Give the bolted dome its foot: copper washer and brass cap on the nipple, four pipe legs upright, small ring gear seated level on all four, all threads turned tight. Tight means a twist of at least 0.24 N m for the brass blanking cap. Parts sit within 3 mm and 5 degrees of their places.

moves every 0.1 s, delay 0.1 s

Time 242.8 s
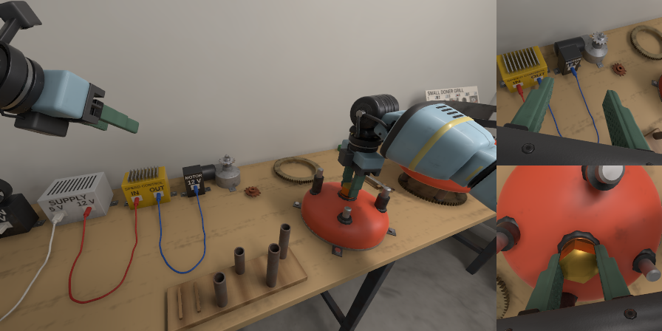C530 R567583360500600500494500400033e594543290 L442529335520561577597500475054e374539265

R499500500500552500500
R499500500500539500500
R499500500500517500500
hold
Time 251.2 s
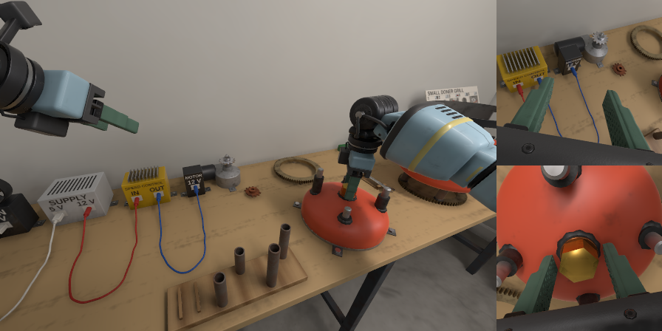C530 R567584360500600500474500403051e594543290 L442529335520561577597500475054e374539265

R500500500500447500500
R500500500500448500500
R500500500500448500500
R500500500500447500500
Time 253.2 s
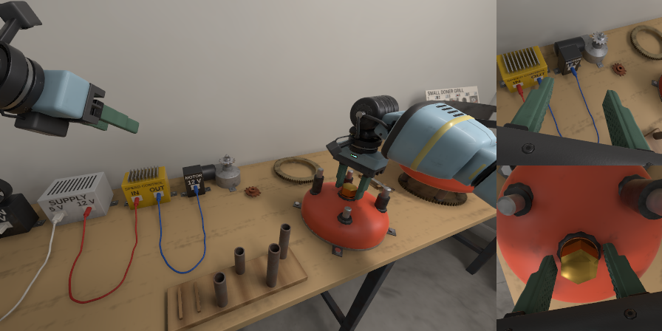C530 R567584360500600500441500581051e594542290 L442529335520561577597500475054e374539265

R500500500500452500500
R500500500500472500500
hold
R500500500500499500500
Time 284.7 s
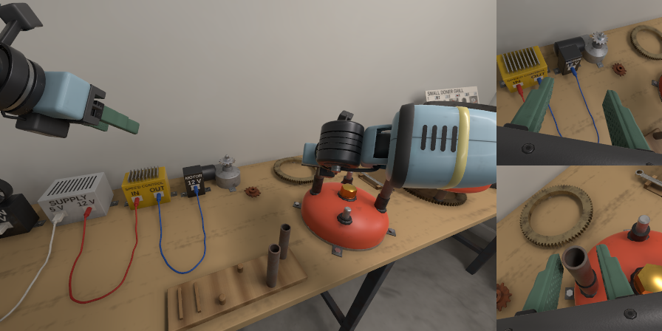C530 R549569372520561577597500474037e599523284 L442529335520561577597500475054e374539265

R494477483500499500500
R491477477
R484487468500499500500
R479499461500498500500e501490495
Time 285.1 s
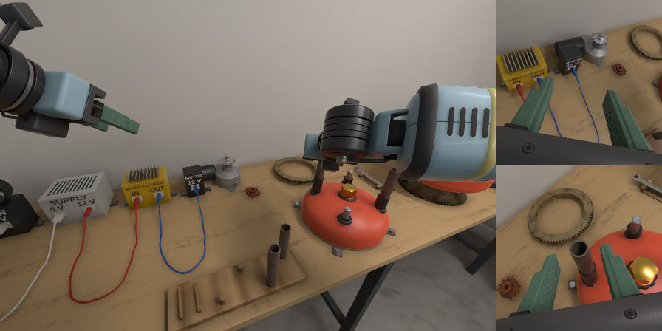C530 R547560364520561577597500475044e601519281 L442529335520561577597500475054e374539265

R477507459500497500500e499492497
R476510458500497500500e496495500
R474511459500497500500e491496503
R473511460500496500500e487496505
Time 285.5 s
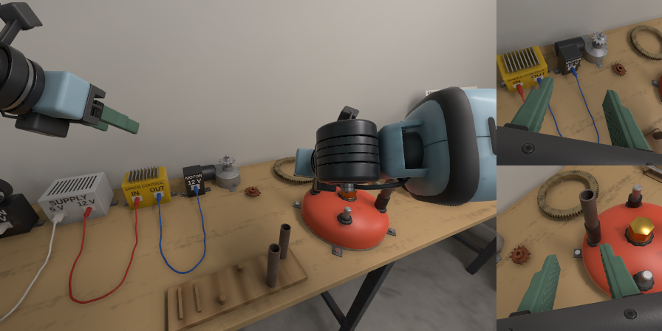C530 R539561349517561578598500479044e600515280 L442529335520561577597500475054e374539265

R472511460500496500500e483497507
R471510460500497500500e478497509
R472511460499497500500e474496509
R473512461499497500500
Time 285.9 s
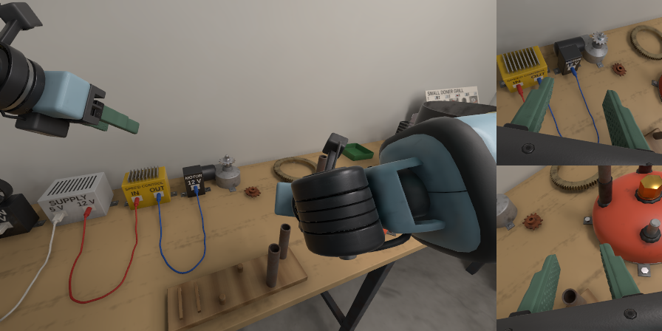C530 R527566330513560579599500484044e593514283 L442529335520561577597500475054e374539265

R474513462500497500500
R476513465500497500500
R482510474500498500500e474499506
R489506483500498500500
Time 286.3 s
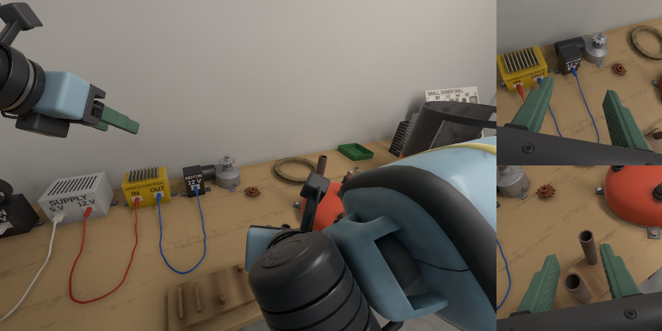C530 R514572311509560579599500489044e580514287 L442529335520561577597500475054e374539265

R495503491
hold
hold
hold
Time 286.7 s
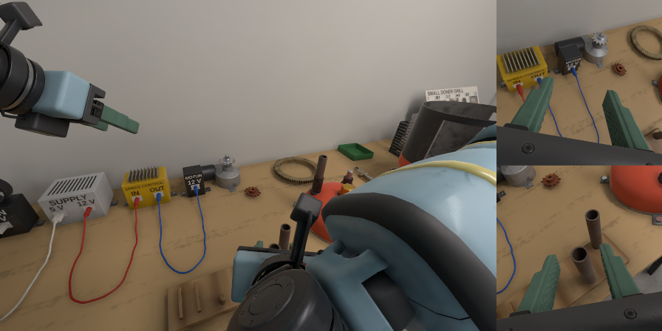C530 R511573307507560580600500491044e575513288 L442529335520561577597500475054e374539265

R500500500
R500501500
R500509504
R500518508
R501521510
R501520511
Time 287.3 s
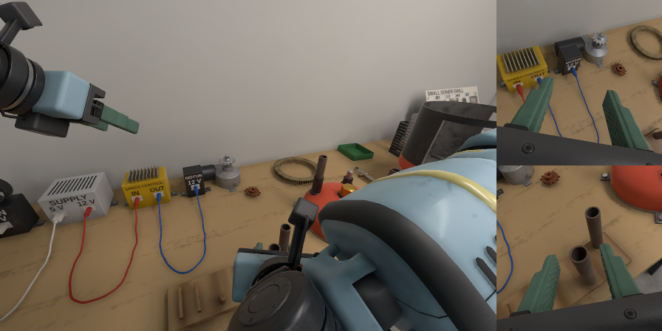C530 R511577308508560580600500491044e575516289 L442529335520561577597500475054e374539265

R501516509
R501510507
R501505504
hold
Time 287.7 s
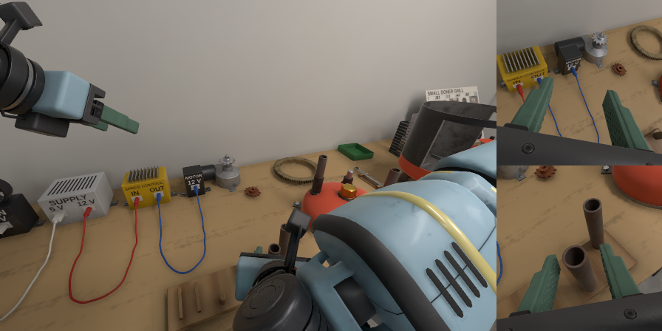C530 R512584312507560580600500491044e575521291 L442529335520561577597500475054e374539265

hold
R500500500499501500460
R500500500500501500460
R500500500500500500463
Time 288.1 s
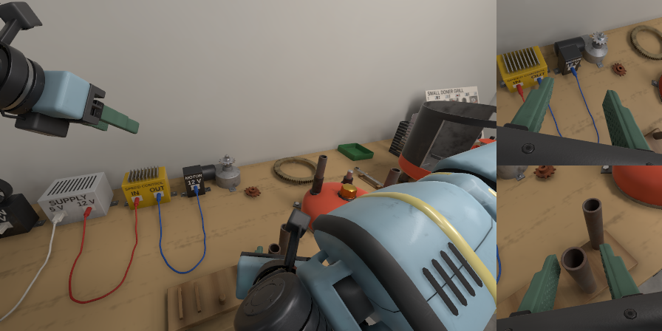C530 R512585313508561579600500490037e575521291 L442529335520561577597500475054e374539265

hold
hold
hold
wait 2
R500491500e501492497
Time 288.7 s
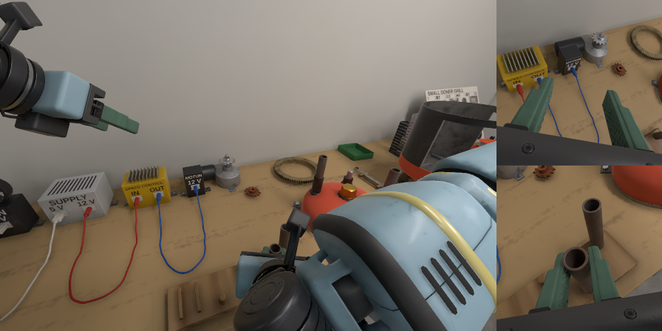C530 R512585313508560579600500490021e575522291 L442529335520561577597500475054e374539265

R500482500e504487495
R501472500e508483492
R505468502e514481490
R520472509e532486487
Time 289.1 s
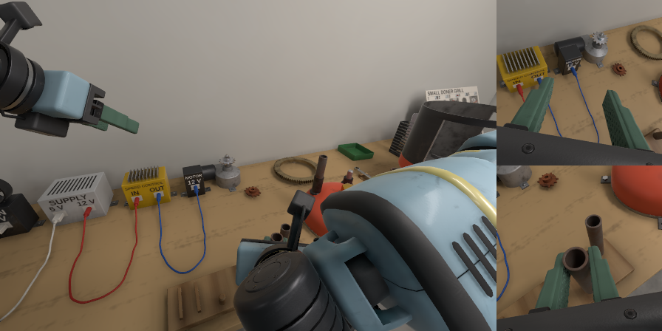C530 R512575313508561579600500490021e577516289 L442529335520561577597500475054e374539265

R537480516e547493482
R546486522e554501479
R546489525e554516481
R542489528e548519481
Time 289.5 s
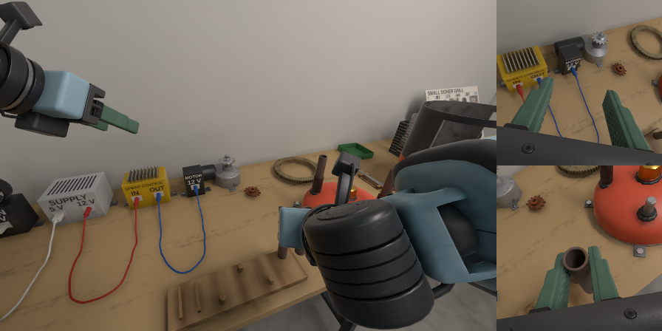C530 R528567321508561579600500490021e595513281 L442529335520561577597500475054e374539265

R540488531e538513479
R539485532501501500500e532507478
R539483530e529512480
R538484528e525516483
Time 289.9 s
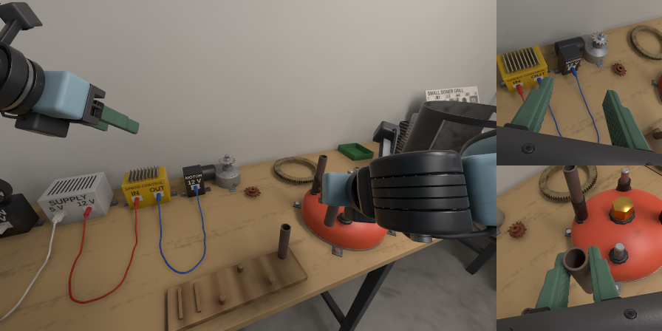C530 R546561334508560579599500490021e614519273 L442529335520561577597500475054e374539264

R536488526500501500500
R526498519
R514507510
R506507504
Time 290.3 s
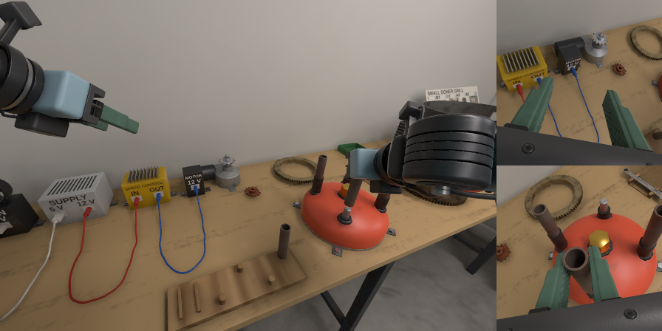C530 R559559344508561579599500489021e622525266 L442529335520561577597500475054e374539265

R501502501
hold
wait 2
R499501499
R498503499
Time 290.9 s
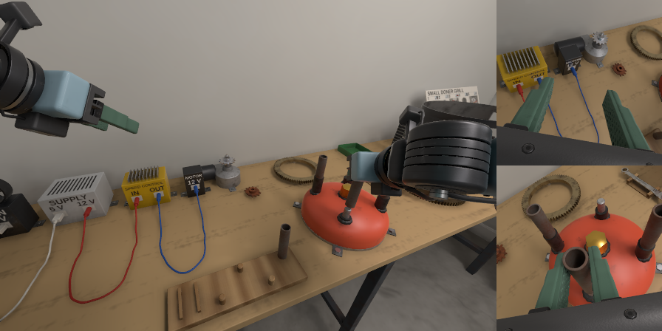C530 R560560345509561579599500489021e623526266 L442529335520561577597500475054e374539265

R499504499
R500505500
R500505500
R500505500
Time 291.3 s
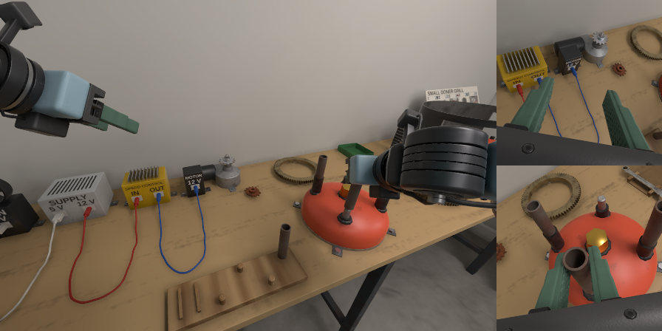C530 R559561344509560579599500489021e623527266 L442529335520561577597500475054e374539265

R500505500
R500505500
R500505500
R500505500
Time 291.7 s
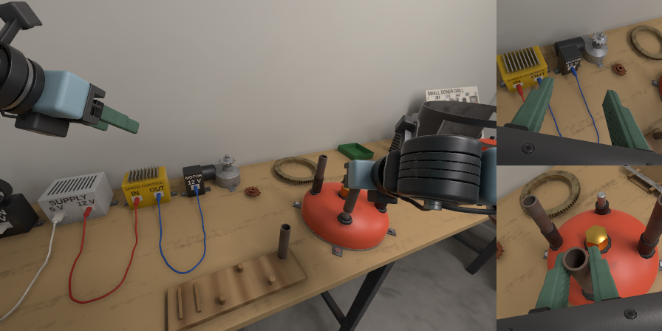C530 R559564345509560579599500489021e623528267 L442529335520561577597500475054e374539265

R500505500
R500505500
R500506499
R500505499
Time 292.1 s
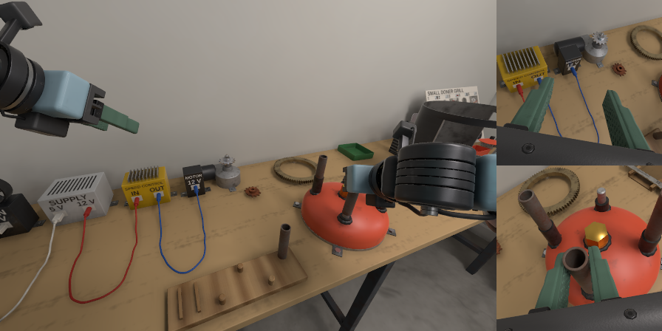C530 R559566345509561579599500489021e623529267 L442529335520561577597500475054e374539265

R500505500
R500505500e500499500
hold
hold
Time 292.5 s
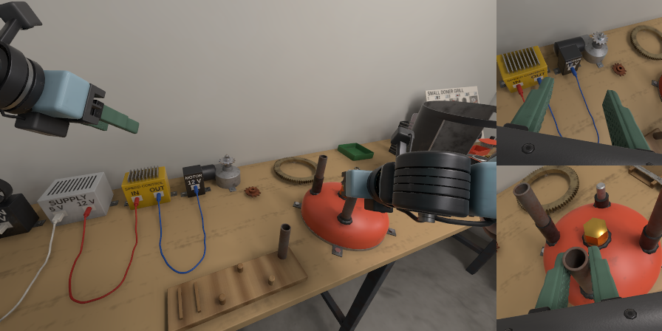C530 R559569345509560579599500489021e623530267 L442529335520561577597500475054e374539265

hold
R500501500500500500517
hold
hold
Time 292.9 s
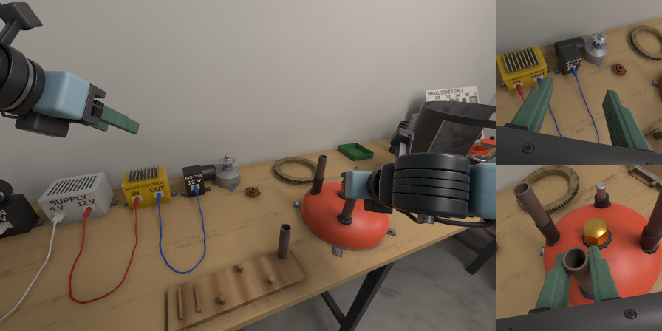C530 R559569345509560579599500489028e623530267 L442529335520561577597500475054e374539265

hold
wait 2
R500492495
R499483490500500500506
R496475486
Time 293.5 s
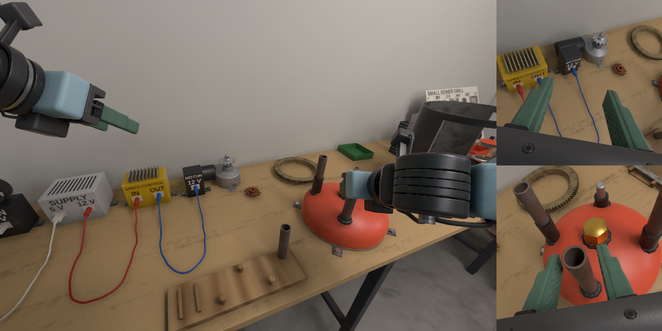C530 R559568344509560579599500489038e624529267 L442529335520561577597500475054e374539264

R490474483500499500500
R476483481499498500500e490483505
R462495481498497500500e480485516
R456506482498496500500e475489521
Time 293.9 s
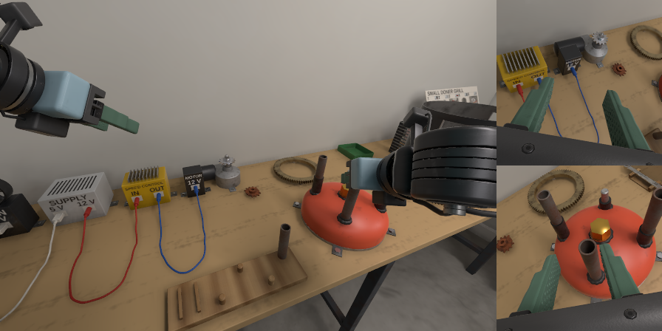C530 R554558336507561579600500491044e622524267 L442529335520561577597500475054e374539265

R456515483498495500500
R459521484498496500500
R462526486498496500500
R464528487499496501500e471505521
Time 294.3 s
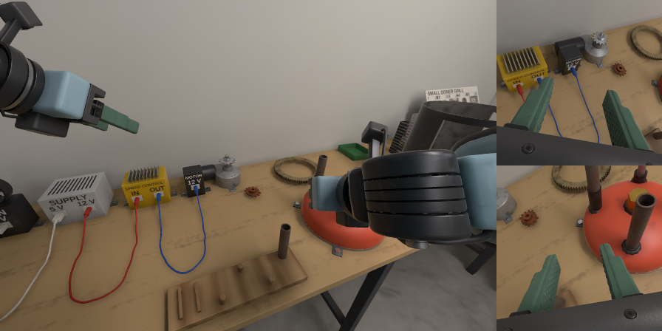C530 R535564329503563578600500497044e610522277 L442529335520561577597500475054e374539265

R468527488499497501500
R477521491499498500500
R485514494499498500500
R493507497
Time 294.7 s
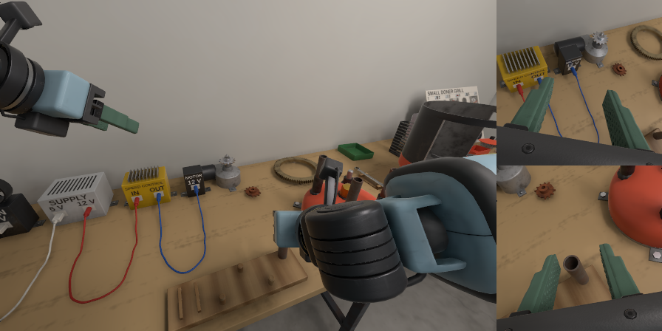C530 R523574324499564577600500501044e598525285 L442529335520561577597500475054e374539265

R498502499
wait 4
R501500500
hold
hold
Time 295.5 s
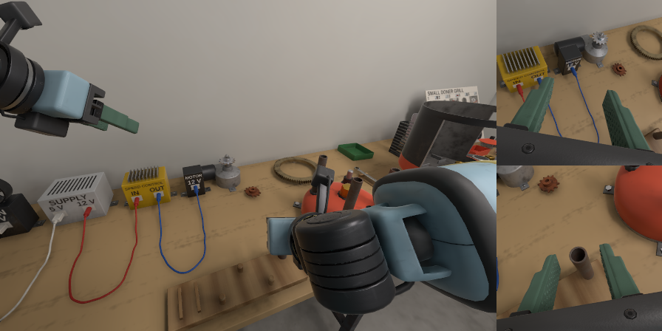C530 R520577323498564576600500503044e596526286 L442529335520561577597500475054e374539265

hold
R500510504
R499519508
R498523510
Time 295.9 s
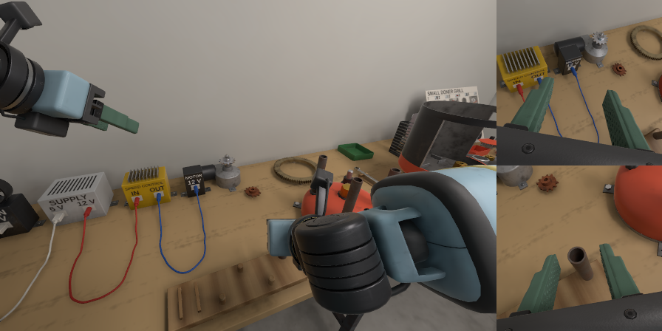C530 R520578323498564576600500502044e596527286 L442529335520561577597500475054e374539265

R498521510501500499500e495510505
R499516509
R499510507500500500500
R500506504
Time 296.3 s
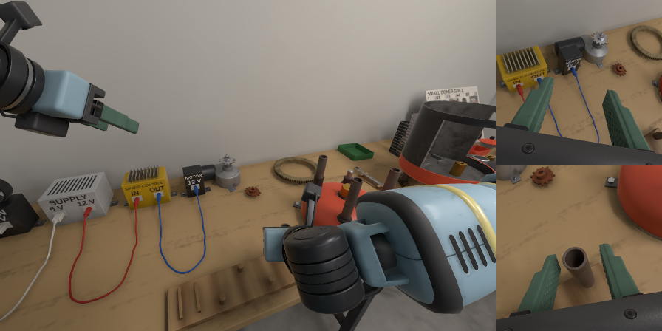C530 R519588328499564577600499502044e594532288 L442529335520561577597500475054e374539265

hold
hold
R500499499500500500460
R500499500500500500460
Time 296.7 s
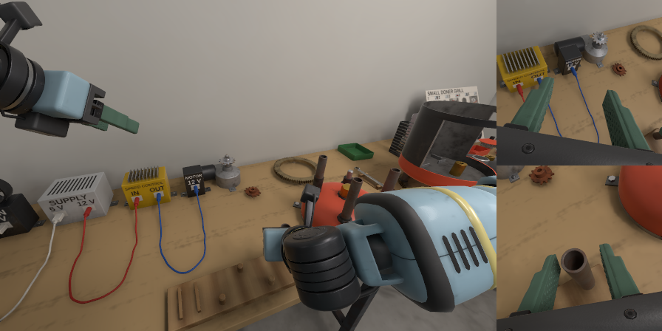C530 R519589329498564577600500502041e594533288 L442529335520561577597500475054e374539265

R500500500500500500466
hold
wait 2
R500492500 L502504502499499500495
R501482500 L504509503497497500492
